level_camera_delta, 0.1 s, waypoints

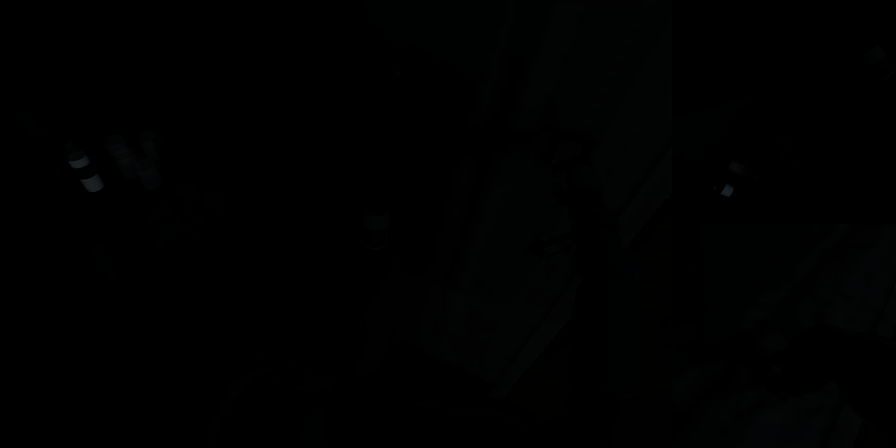R 430 468 576, 14 50 85, 9 -87 49, 12, tips 15 33 124, 22 60 126, 4 59 125. L -342 603 528, 8 94 34, -21 35 -91, 81, tips 16 1 124, 21 -94 125, 4 -95 125. Camera 857, -2 71 70, 100 3 0

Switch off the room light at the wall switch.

R485525470499499500518t500491500i499509499m500510500 L500500500499501501499t500500500i500499500m500500500
